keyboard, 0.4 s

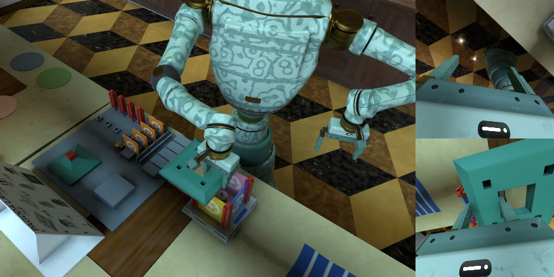R 60 788 556, 1 100 0, -79 1 61, 58. L 450 791 675, 0 100 1, -97 -1 23, 110. Base. Camera 1009, 3 74 67, 100 -5 0

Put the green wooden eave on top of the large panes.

R> d61 f14 s7 x10
